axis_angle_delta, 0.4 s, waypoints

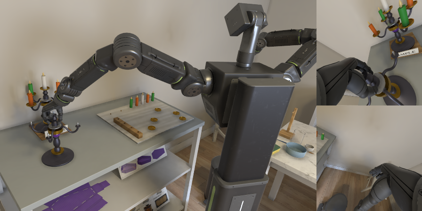R 482 -300 1184, 0 0 -100, 100 0 0, 81, tips 13 -10 103, 18 89 104, 3 90 105, -11 90 102, -24 88 86. L 187 763 1008, -1 0 -100, -39 -92 0, 29, tips 13 -19 104, 21 -60 106, 5 -60 105, -8 -34 56, -18 -33 49. Base. Camera -803 595 1543, 87 -25 -42, -24 -97 9

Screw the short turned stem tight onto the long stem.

right position: 0.1 0.0 0.0; rotation: 0.91 0.40 0.11 0.2
left position: 0.3 -0.2 -0.3; rotation: 0.00 -0.01 1.00 45.0; gripper: 2.5; thumb: 0.0 -0.3 0.0; index: -0.1 0.5 -0.1; middle: 0.0 0.2 0.0; little: 0.0 0.0 0.0
base: 0.0 0.0 0.0
